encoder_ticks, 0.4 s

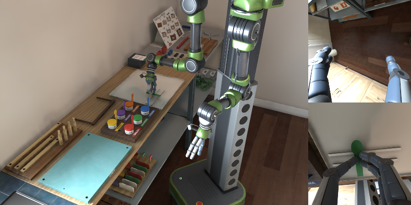R joints 65 -11 95 37 -97 78, 248 -436 54, -7 5 -100, -78 -63 2, 3, tips 0 -13 144, 12 8 145, -12 7 146. L joints 26 -17 121 5 -109 6, 386 357 178, 50 24 -83, -69 -46 -55, 126, tips 0 75 145, 12 -74 147, -12 -74 147. Torso joints 828. Base. Camera 1089 1359 1305, -36 -75 -56, -90 43 0
2784,1919,3128,2465,944,2940,3,0,-13,144,12,8,145,-12,7,146,2342,1853,3420,2102,805,2121,126,0,75,145,12,-74,147,-12,-74,147,828,0,0,2048

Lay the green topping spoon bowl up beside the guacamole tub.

2755,1857,3347,2411,907,2874,0,0,0,138,12,-1,141,-12,-4,141,2342,1853,3419,2102,805,2121,126,0,75,145,12,-74,147,-12,-74,147,828,0,0,2048
